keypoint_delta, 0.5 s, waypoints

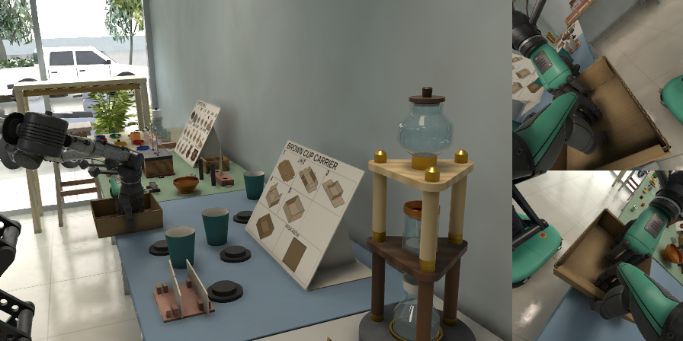R -407 527 1436, 10 96 -25, -36 27 89, 23, tips 16 35 124, 20 73 125, 4 74 124, -12 71 121, -28 76 109. L -465 540 1553, 1 100 -1, -45 1 89, 26, tips 16 -28 123, 21 -68 125, 4 -69 125, -12 -72 122, -27 -74 110. Base. Camera 557, -1 25 97, 100 4 0

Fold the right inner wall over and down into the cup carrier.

R502499500492506517506495481t504534482i500480495m500489498r500496499l500496500 L499515502494500508500501496t500504501i500498501m500498501l500500500
